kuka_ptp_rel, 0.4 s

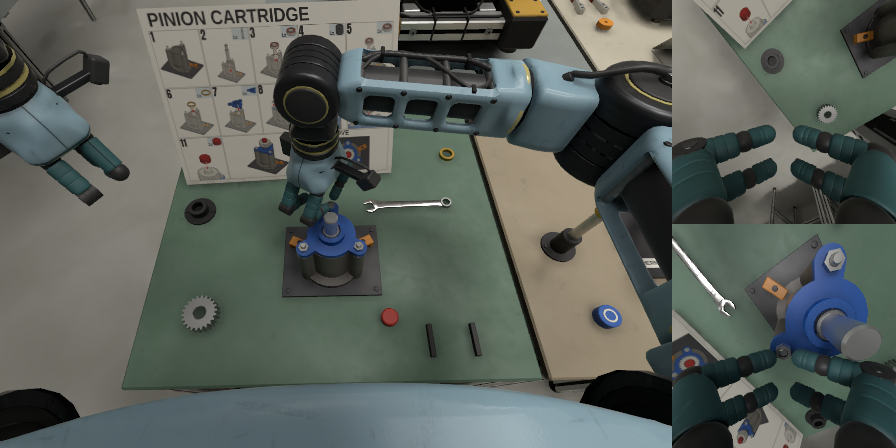R joints 84 16 -88 99 84 -91 -64, 409 17 106, 0 0 -100, -84 54 0, 12, tips 19 -14 109, 19 14 109, -19 13 109, -19 -14 109. L joints 88 76 -70 126 -80 105 -76, 372 287 216, 0 0 -100, -60 -80 0, 14, tips 19 15 109, 19 -15 109, -19 -14 109, -19 14 109. Torso joints 661. Base. Camera 120 0 544, 49 -2 -87, -3 -100 0

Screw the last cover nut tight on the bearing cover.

R: PTP_REL {A1 0.07, A2 0.01, A3 -0.03, A4 0.08, A5 0.05, A6 -0.02, A7 0.31}
R: GRIP(10.0)
R: SET_thumb({thumb_x 0.0, thumb_y 2.4, thumb_z 0.0})
R: SET_index({index_x 0.0, index_y -2.5, index_z -0.5})
R: SET_middle({middle_x 0.0, middle_y -1.4, middle_z 0.4})
R: SET_ring({ring_x 0.0, ring_y 2.1, ring_z -0.2})
L: GRIP(13.5)
